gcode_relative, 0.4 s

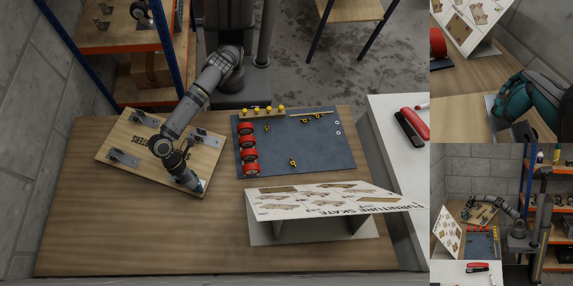R 587 -130 44, -12 25 -96, 91 41 0, 4, tips 14 26 91, 15 49 91, 6 37 57. Base. Camera 842 -33 890, -44 -4 -90, 1 100 -5

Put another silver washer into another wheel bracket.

G91 G1 X-1.2 Y2.2 Z-1.5 A0.0 B0.0 C0.0 S0.0
